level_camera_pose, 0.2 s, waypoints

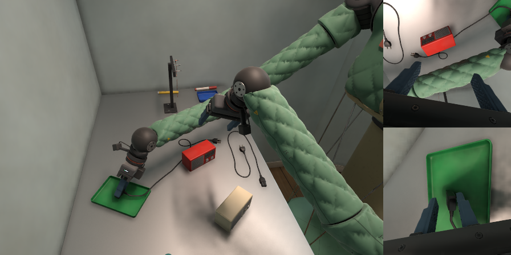R -251 709 518, -45 80 -40, 12 49 86, 32. L 77 466 592, -33 87 37, -94 -31 -10, 88. Camera 743, 0 63 78, 100 0 0
R437677379455580460512549586032 L519617398467587537406469490088

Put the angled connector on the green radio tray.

R439674381 L519616398
